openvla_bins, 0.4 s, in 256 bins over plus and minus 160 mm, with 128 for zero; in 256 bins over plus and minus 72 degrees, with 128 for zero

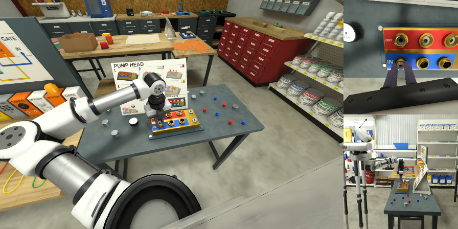R -61 39 580, 0 66 75, 90 -32 28, 18. Base. Head -18 48. Camera 540, 0 -67 -74

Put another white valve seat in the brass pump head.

128 128 128 128 128 128 79 128 128 128 128 128
